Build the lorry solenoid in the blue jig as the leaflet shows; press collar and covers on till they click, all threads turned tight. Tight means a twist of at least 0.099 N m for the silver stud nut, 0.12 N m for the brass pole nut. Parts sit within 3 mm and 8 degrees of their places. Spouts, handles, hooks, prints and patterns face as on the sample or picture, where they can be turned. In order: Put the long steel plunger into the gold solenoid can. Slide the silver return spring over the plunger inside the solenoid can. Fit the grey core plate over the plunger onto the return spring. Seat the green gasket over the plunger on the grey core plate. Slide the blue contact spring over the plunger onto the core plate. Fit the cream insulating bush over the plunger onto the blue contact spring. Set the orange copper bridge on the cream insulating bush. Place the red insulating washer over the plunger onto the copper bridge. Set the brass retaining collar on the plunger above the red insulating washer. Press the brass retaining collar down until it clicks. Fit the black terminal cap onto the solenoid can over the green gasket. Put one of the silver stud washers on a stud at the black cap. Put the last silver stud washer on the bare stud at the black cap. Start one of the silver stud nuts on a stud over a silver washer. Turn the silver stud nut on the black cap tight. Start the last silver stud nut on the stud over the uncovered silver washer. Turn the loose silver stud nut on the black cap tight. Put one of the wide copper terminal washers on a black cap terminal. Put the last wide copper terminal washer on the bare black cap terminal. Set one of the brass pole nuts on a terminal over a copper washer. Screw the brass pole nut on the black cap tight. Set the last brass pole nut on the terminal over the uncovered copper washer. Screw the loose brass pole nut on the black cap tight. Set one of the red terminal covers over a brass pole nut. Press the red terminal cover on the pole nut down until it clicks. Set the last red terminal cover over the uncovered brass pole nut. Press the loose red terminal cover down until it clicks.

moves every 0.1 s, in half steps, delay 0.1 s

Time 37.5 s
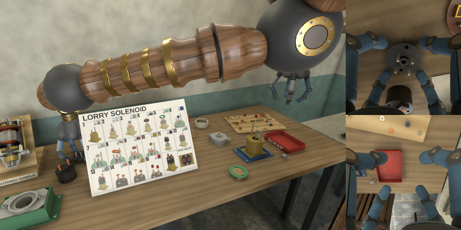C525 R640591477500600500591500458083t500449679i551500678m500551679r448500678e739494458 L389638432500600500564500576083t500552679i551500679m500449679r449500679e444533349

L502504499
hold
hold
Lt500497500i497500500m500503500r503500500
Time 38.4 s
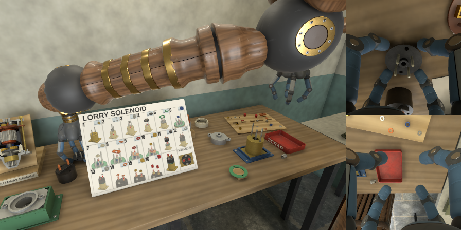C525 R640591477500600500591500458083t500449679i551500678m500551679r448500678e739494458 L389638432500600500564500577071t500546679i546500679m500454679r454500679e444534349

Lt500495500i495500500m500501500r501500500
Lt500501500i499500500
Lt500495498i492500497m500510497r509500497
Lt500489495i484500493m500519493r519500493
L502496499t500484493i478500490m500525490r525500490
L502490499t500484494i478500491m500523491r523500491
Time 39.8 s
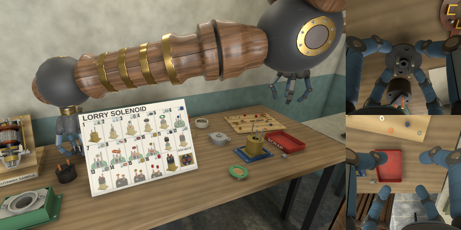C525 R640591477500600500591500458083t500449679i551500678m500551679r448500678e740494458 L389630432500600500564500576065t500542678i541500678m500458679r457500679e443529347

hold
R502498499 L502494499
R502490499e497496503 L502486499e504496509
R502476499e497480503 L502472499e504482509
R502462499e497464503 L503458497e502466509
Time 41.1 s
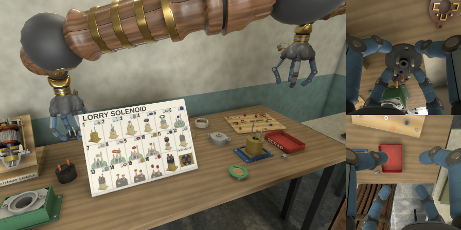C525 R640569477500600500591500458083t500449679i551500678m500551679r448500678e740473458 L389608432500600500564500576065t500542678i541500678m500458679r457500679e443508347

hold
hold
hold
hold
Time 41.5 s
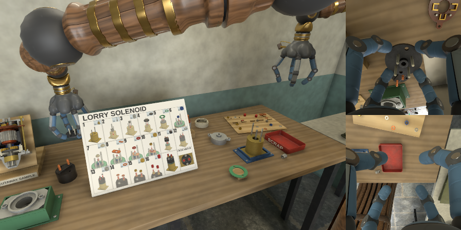C525 R640569477500600500591500458083t500449679i551500678m500551679r448500678e740472458 L389608432500600500564500576065t500542678i541500678m500458679r457500679e443507347

hold
Rt500494502i510500503m500506502r490500503
Rt500477505i530500504m500523505r470500504
Rt500461504i567500496m500543503r434500496
Rt500454499i575500484m500549498r425500484
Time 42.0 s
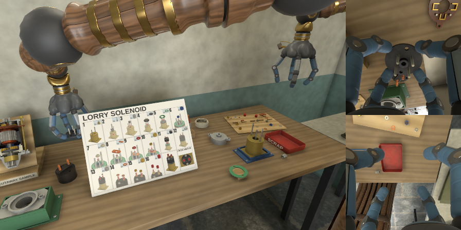C525 R640569477500600500591500458125t500427684i581500683m500572684r419500683e740472458 L389608432500600500564500577065t500542678i541500678m500458679r457500679e443507347

Rt500467496i557500481m500538495r444500482
Rt500479496r472500485
Rt500489497i516500488r486500489
Ri511500491r489500491
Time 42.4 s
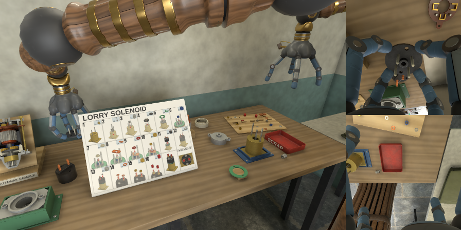C525 R640569477500600500591500458195t500391679i638500664m500609679r363500665e740472458 L389608432500600500564500577065t500542678i541500678m500458679r457500679e443507347

Rt500499499
Rt500505500m500498500
R504502495500502500500t500512500m500493500
R503508490500504500500t500513500m500488500
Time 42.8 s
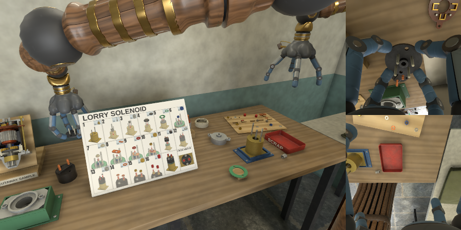C525 R640569477500600500590500457192t500395679i646500658m500606679r354500658e740472458 L389608432500600500564500577065t500542678i541500678m500458679r457500679e443507347

R502512486500506500500t500510500m500488500
R503516482500506500500t500507500m500489500
R502520478500506500500t500505500m500489500
R503522476500508500500t500505500m500489500
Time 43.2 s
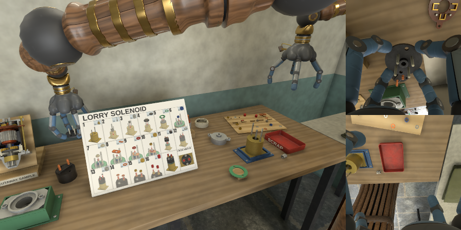C525 R640573474500600500588500453165t500407679i646500658m500592679r354500658e740475459 L389608432500600500564500577065t500542678i541500678m500458679r457500679e443507347

R502526471500510500500t500506500m500489500
R503530470500512500500t500507500m500489500
R502532465500512500500t500508500m500488500
R502536463500512500500t500508500m500488500
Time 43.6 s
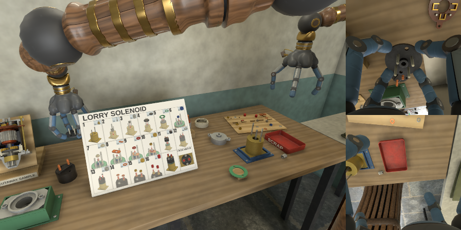C525 R640579467501600500584499446144t500415679i646500658m500578679r354500658e739479459 L389608432500600500564500577065t500542678i541500678m500458679r457500679e443507347

R500538463501514502500t500508500m500488500
R497538460499516502500t500508500m500488500
R497538462500514500500t500508500m500488500
R495540461500514500500t500508500m500488500
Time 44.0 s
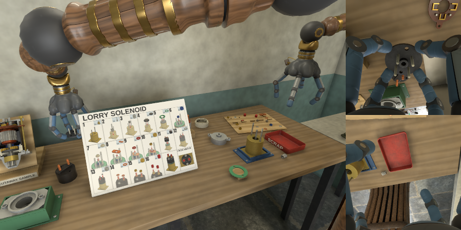C525 R639588459500600500578500437120t500425679i646500658m500564679r354500658e739487460 L389607432500600500564500577065t500542678i541500678m500458679r457500679e443507347

R495542461500514500500t500509500m500488500
R494540463500514500500t500512500m500488500
R492540464500514500500t500512500m500487498
R490540462500516500500t500512500m500487493
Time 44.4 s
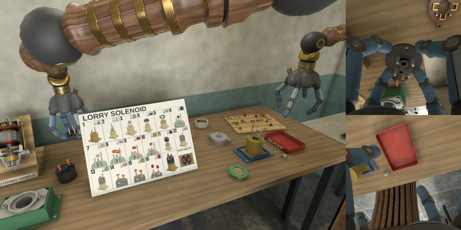C525 R637597451500600500570500429092t500438679i646500658m500550679r354500658e736497461 L389608432500600500564500576065t500542678i541500678m500458679r457500679e443507347

R490540462500516500500t500512500m500488489
R489540466500514500500t500512500m500489487
R487540467502514501500t500512496m500489490
R485540465502514501500t500512490m500489494
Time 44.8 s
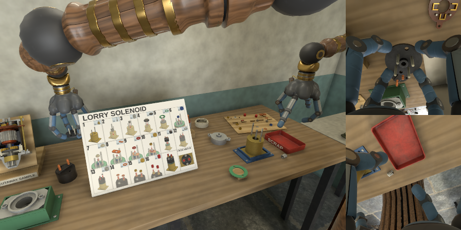C525 R634606444500600500561500421062t500453678i646500658m500534665r354500658e733509461 L389608432500600500564500577065t500542678i541500678m500458679r457500679e443507347

R483540464500514500500t500511489m500489498
R482540468500514500500t500512488m500494499
R482540468499514502500t500511493m500496500
R480540467499516502500t500509496m500498500
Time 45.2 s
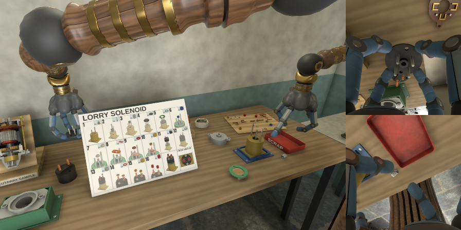C525 R629615437500600500552500415037t500468664i646500658m500525663r354500658e728521461 L389608432500600500564500577065t500542678i541500678m500458679r457500679e443507347

R482538470500514500500t500506499
R481534472500512500500t500504499
R483530474500512500500t500504500
R483528479502512501500t500499501
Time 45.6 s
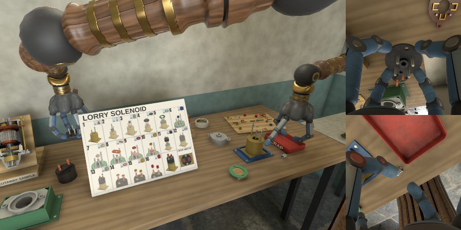C525 R625623431500600500543499410029t500475663i646500658m500524663r354500658e723532459 L389608432500600500564500577065t500542678i541500678m500458679r457500679e443507347

R487526482502510501500t500502500
R489522482500508500500
R490518485499506502500t500502499
R493514488499504502500
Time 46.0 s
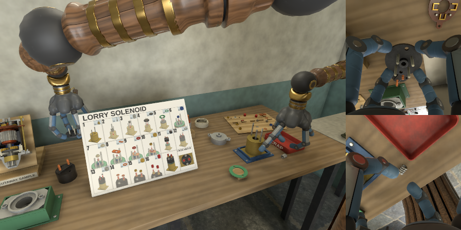C525 R621628427500600500536500407028t500477663i646500658m500524663r354500658e719539457 L389608432500600500564500577065t500542678i541500678m500458679r457500679e443507347

R495510490500504500500
R496508493
R500504494500502500500
hold
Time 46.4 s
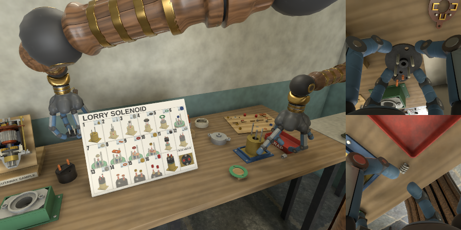C525 R620630426500600500534500406027t500477663i646500658m500524663r354500658e718541456 L389608432500600500564500577065t500542678i541500678m500458679r457500679e443507347

R502500499 Li480501493m498523491r523499491
hold
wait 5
R503510497
R504522495
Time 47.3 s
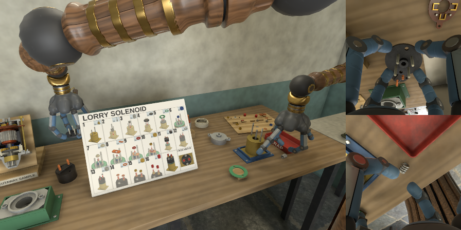C525 R620630426500600500534500406027t500477663i646500658m500524663r354500658e718542456 L389608432500600500564500577065t500542678i541500678m500458679r457500679e443507347

R504532495
R504538495
R503536497
R502532499e499516489
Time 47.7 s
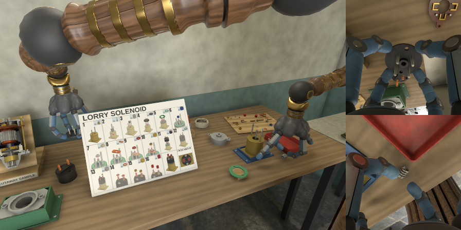C525 R620638425501600500534499406027t500477663i646500658m500524663r354500658e717544454 L389608432500600500564500577065t500542678i541500678m500458679r457500679e443507347

R502522499
R502514499
R502508499
R502506499
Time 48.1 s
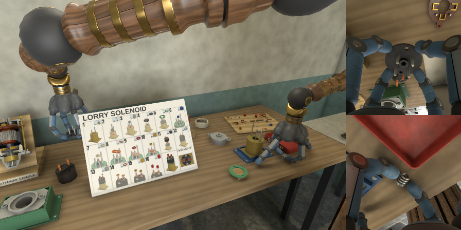C525 R620643425500600500534499406027t500477663i646500658m500524663r354500658e717546453 L389608432500600500564500577065t500542678i541500678m500458679r457500679e443507347

hold
hold
Rt500502500m500497500
Rt500505500m500495500
Rm500495500
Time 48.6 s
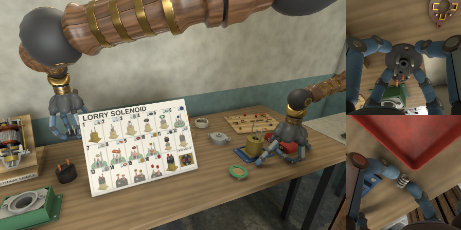C525 R620643425500600500534500406025t500478663i646500658m500522663r354500658e717547453 L389608432500600500564500577065t500542678i541500678m500458679r457500679e443507347

Rt500505500m500495500
Rt500505500m500495500
Rt500505500m500495500
Rt500501499i499500501m500498498
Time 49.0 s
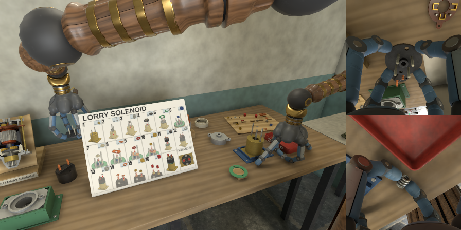C525 R620643425500600500534500406015t500483663i646500658m500518664r354500658e717546453 L389608432500600500564500577065t500542678i541500678m500458679r457500679e443507347

Ri494500505m500497497r503500503
Rt500501498i493500506r505500505
Rt500503498i492500506m500496498r506500505
Ri492500506r505500504
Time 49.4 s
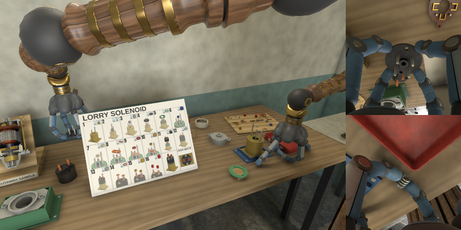C525 R620643425500600500534500406015t500483663i641500662m500517663r357500661e717547453 L389608432500600500564500577065t500542678i541500678m500458679r457500679e443507347

R501494498
R502488499i494500504r501500500
R502480499
R502474499
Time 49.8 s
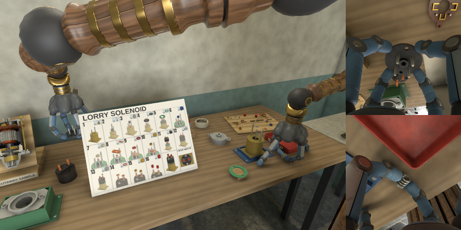C525 R620641425500600500534500406014t500484663i633500667m500517663r366500667e717546453 L389608432500600500564500577065t500542678i541500678m500458679r457500679e443507347

R502472499
R502474499
R502484499
hold
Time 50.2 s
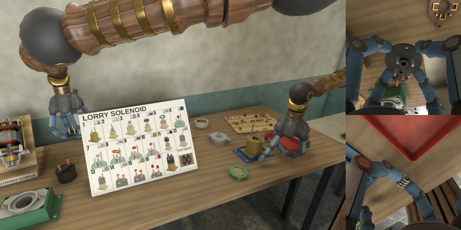C525 R620636425500600500534500406014t500484663i632500668m500517663r368500669e718544454 L389608432500600500564500577065t500542678i541500678m500458679r457500679e443507347

hold
Li480500492r523500491
hold
hold
R502500501
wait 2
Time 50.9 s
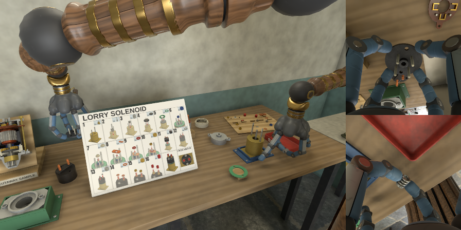C525 R620636425500600500534500406014t500484663i632500668m500517663r368500669e718544454 L389608432500600500564500577065t500542678i541500678m500458679r457500679e443507347

hold
R502480499
R501456498
R499430498
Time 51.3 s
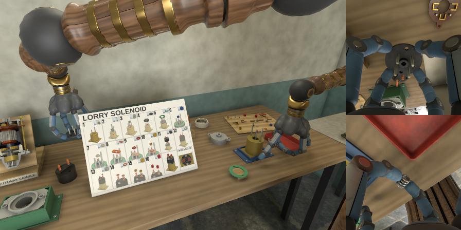C525 R620631425500600500534500406014t500484663i632500668m500517663r368500669e718542455 L389608432500600500564500577065t500542678i541500678m500458679r457500679e443507347

R496414499500494500500
R492424498500474500500
R490444497500452500500
R488456499500442500500e460446551
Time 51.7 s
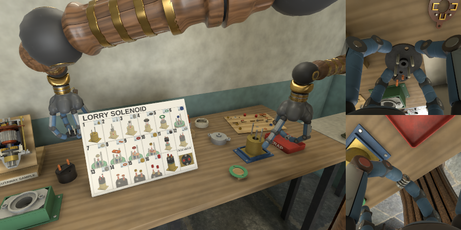C525 R618615425500600500551500414014t500484663i632500668m500517663r368500669e714534463 L389608432500600500564500577065t500542678i541500678m500458679r457500679e443507347

R485458500500440500500e459446548
R480460498500440500500 Lt499484494m500522491
R476462497500440500500t500502499m501496497
R470466497500440500500
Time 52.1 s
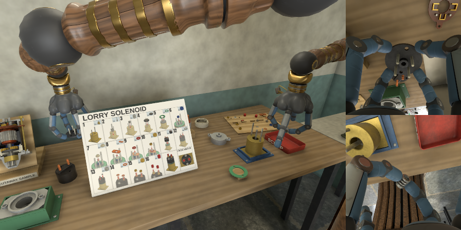C525 R613607425500600501584500446014t500484663i632500668m500517663r368500669e704522474 L389608432500600500564500577064t500542678i541500678m500457679r457500679e443507347

R466472496498442499500
R461480497498442499500
R459484498499442502500
R457488496499442502500
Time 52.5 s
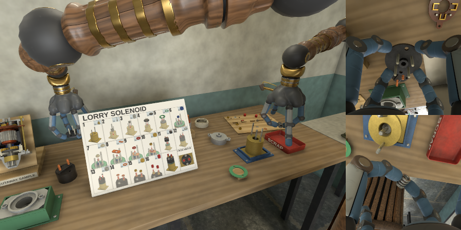C525 R605602424501600500599499488014t500483663i632500668m500517663r368500669e689511481 L389608432500600500564500577064t500542678i541500678m500457679r457500679e443507347

R459490497499444502500
R463492498499450502500
R469496499500458500500
R478502498500470500500 L504494499
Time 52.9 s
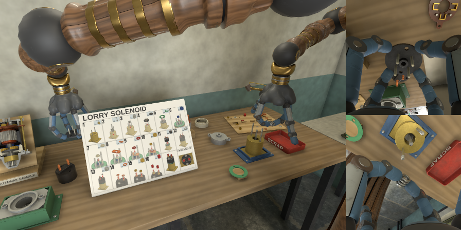C525 R596601424501600500596499527014t500483663i632500668m500517663r368500669e676504484 L389608432500600500564500577064t500542678i541500678m500457679r457500679e443507347

R484506497499484502500
R494506498499494502500
R501502498
hold
